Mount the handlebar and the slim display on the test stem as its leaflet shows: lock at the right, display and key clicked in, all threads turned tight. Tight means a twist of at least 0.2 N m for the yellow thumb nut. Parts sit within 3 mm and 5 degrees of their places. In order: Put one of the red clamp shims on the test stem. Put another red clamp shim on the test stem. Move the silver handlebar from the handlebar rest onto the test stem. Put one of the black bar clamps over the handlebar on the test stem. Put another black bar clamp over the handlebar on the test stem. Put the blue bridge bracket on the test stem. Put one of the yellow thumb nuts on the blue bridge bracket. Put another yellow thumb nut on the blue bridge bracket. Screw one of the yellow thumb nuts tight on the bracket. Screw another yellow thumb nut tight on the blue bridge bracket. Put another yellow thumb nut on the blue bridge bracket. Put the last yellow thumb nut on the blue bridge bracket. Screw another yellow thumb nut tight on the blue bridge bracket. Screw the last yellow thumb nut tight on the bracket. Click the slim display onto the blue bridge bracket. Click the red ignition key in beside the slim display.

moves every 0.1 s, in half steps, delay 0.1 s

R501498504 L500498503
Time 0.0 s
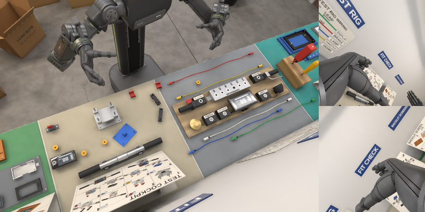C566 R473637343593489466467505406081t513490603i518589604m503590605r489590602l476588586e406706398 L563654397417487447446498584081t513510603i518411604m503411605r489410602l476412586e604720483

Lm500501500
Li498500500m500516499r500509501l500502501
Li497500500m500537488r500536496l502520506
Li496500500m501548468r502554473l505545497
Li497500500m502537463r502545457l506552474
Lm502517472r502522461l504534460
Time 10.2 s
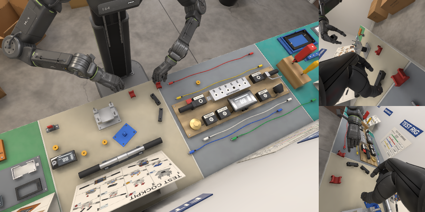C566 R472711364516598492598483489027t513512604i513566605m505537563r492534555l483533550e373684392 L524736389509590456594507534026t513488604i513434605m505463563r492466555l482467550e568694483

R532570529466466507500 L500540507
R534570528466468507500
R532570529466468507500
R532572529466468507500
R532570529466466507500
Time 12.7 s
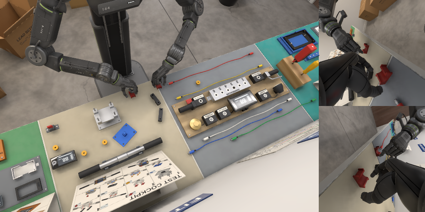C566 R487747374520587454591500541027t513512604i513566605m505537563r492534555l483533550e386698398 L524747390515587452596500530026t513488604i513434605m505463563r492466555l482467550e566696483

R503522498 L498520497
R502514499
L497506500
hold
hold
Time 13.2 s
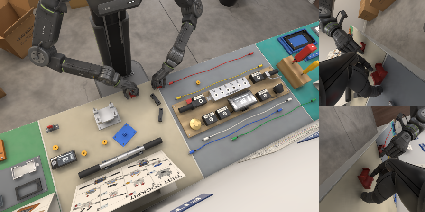C566 R488751373520587454591500541027t513512604i513566605m505537563r492534555l483533550e388699398 L524751389515587452596500530026t513488604i513434605m505463563r492466555l482467550e565697482

hold
Rt500505500i500496500 Lt500495500i500504500
hold
Ri500496500 Lt500495500i500504500
Rt500504500i500496500 Lt500496500i500504500
Rt500504500i500496500 Lt500497500i500504500
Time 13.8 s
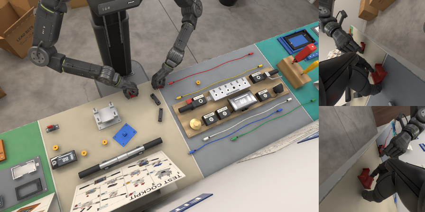C566 R488751373520587454591500541021t513517604i513562605m505537563r492534555l483533550e388699398 L524751389515587452596500530020t513483604i513438605m505463563r492466555l482467550e565697482

Lt500497500
Rt500503500i500496500 Lt500497500i500503500
Rt500503500 Lt500497500i500503500
Rt500503500i500497500 Lt500496500i500503500
Rt499500500i499500500 Lt500499500i499500500
Rt500510497i501489497m500500498r500500499l500500499 Lt501489497i501510497m500500498r500500499l501500499
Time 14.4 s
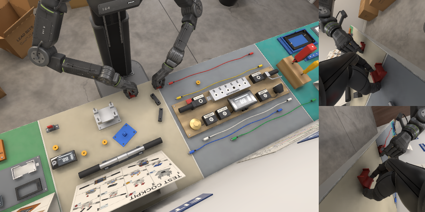C566 R488751373520587454591500541014t513521604i513558605m505537563r492534555l483533550e388699398 L524751389515587452596500530014t513479604i513442605m505463563r492466555l482467550e565697482

Rt502521493i503479493m500500497r500500497l500500498 Lt502479493i503521493m500500497r500500497l501500498
Rt503528489i504473488 Lt503472489i505527489
Ri504474489m500500497l500500498 Lt502474490m500500497l501500498
Ri503473489m500500497r500500498l500500498 Lt502473489i505527489m500500497r500500498l501500498
Rt505527490r500500498 Lr500500498
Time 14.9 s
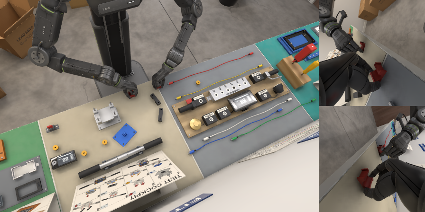C566 R488751373521587454591500541011t511523604i517556605m505537560r492534553l482533548e388699398 L524751389515587452596500530011t513477604i512444605m505463560r492466553l482467548e565697482

Rm500500497r500500498l501500498 Lm500500497r500500498l500500498
Rt507527489r500500498 Lr500500498l500500498
hold
Ri504474489m500500498r500500498l500500498 Lm500500498r500500498l500500498
R500486500 L501486502
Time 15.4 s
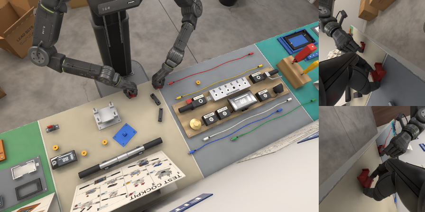C566 R488751373520587454591500541011t513522604i513556605m505537556r492534550l483533545e387699398 L524751389515587452596500530011t512477604i513443605m506463556r492467550l482467545e565697482

R502466499 L504464502498500501500
R509440491498502497500t502527489m500501498r500501499l500501499 L517438500494498502500m500499498r500499499l500499499
R521418478496502491500 L537416496488494504500e529470521
R532402465494500485500 L556402493483490507500
R539392458492500481500 L568394492479488508500
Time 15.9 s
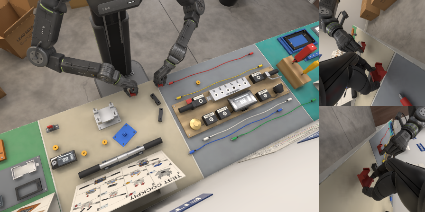C566 R489743372522586453592498540012t515523604i512556605m505538553r492534548l482534543e387698396 L527742388515585450595502531011t512477604i513443605m506462553r492466548l482466544e568694484

R541390454491500480500t500527489r499501499l500501499 L574390490479488508500t504474489r500499499l500499499
R541390454491502480500e529492468 L574390490477488509500
R539398458490502482500 L566398490479490508500
R532414465491500484500 L556412493480492507500
R522438475495500489500 L540436494486494505500
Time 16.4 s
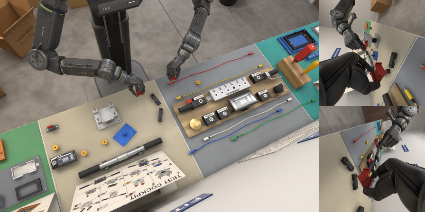C566 R499719362533579448591488540012t514523604i512556605m505538553r491535547l482535543e392695389 L542719386515578439592513538011t513476604i513443605m506462553r492465547l482465543e577682491

R510466486 L522464497
hold
R500496500499500498500
hold
hold
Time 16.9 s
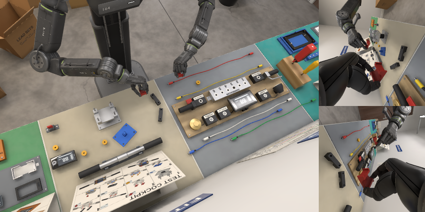C566 R502711358537576446590485540012t513523604i512556605m505538553r491535547l482535543e395694386 L547711385515574434590517539011t513476604i513443605m506462553r492465547l482465543e580677493

B500497500
B500488500
B499475500
B499463500
B499452500
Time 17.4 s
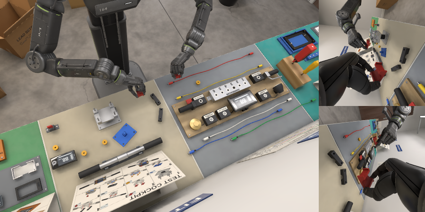C566 R497711356536576446590485540012t513523604i512556605m505538553r491535547l482535543e389694384 L542711382514574434590518539011t513476604i513443605m506462553r492465547l482465543e575677491

B499445500
B499440500
B499439500
B499441500
Rt501527489i505473488r500501500 B499445500
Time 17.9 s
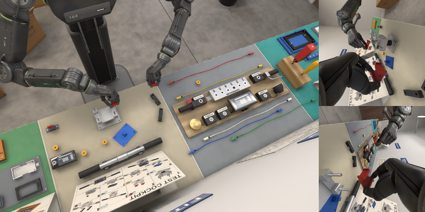C566 R467711342537576446590485540012t513523604i512556605m505538553r491535547l482535543e363694372 L512711369515574434590517539011t513476604i513443605m506462553r492465547l482465543e548677478

B499452500
B499462500
B499475500
B500488500
hold
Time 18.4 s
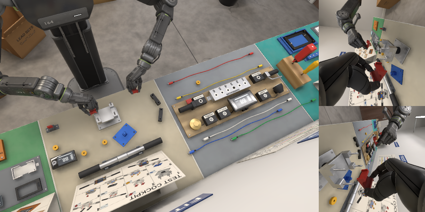C566 R447711334537576446590484540011t510523604i514556605m505538553r491536547l482535542e341694362 L492711360515574435590516539011t513476604i513443605m506462553r492465547l482465543e527677469

hold
Rt506526490
hold
hold
hold
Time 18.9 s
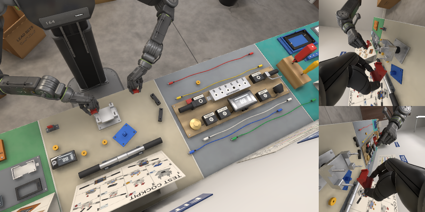C566 R448711334537576446590485540011t510523604i514556605m505538553r491536547l482535542e341694362 L493711361515574434590517539011t513476604i513443605m506462553r492465547l482465543e526677469

hold
hold
R498536501t506527489
R498570501
R497584502
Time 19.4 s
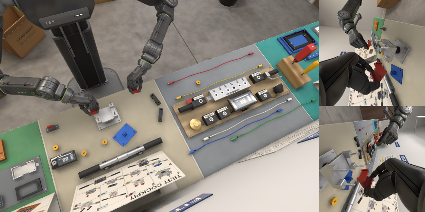C566 R448715334537576446590485540011t512523604i514556605m505538553r491536547l482535542e341694362 L494711361515574434590517539011t513476604i513443605m506462553r492465547l482465543e526677469

R497572502
R497544502
R498522501
hold
R498500501
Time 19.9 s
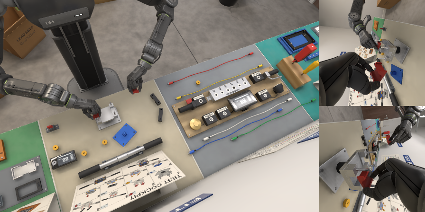C566 R448726334537576446590485540012t513523604i514556605m505538553r491536547l482535542e340697366 L493711361515574435590517539011t513476604i513443605m506462553r492465547l482465543e526677469

hold
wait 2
R500502500501496502500
R499506498502490503500
R499508498504490502500
R499506498
